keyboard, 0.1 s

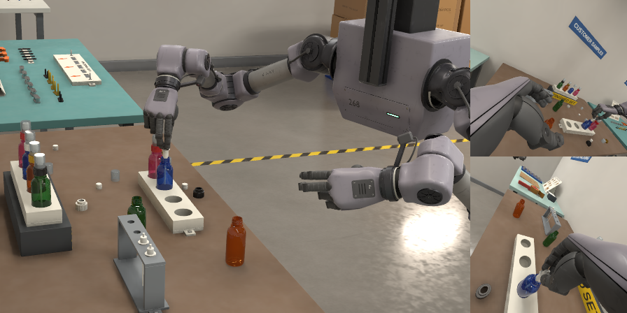R -140 633 1780, 0 100 -6, -14 -6 -99, 5, tips 15 36 124, 21 57 125, 5 55 124, -12 43 56, -28 41 51. L 199 536 1352, -41 34 85, 90 0 44, 62, tips 15 -9 125, 24 -85 125, 5 -86 125, -11 -40 66, -27 -37 60. Base. Camera 787, 2 35 94, 100 -5 0

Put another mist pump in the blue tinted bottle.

R> f5 x5 L> x1
